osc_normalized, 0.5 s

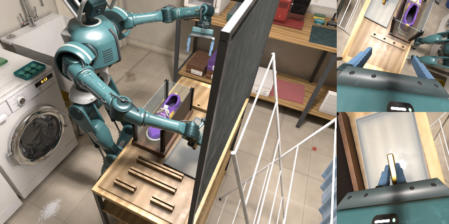R 636 -220 46, 12 50 -86, 97 -23 0, 16. L 539 177 305, -1 -50 -86, -100 0 1, 110. Base. Camera 705 -1061 1028, -18 70 -69, 96 27 2

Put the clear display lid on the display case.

[0.001, 0.000, 0.284, 0.000, 0.000, 0.000, 0.99, 0.000, 0.000, 0.000, 0.000, 0.000, 0.000, -0.99, 0.000, 0.000, 0.000]
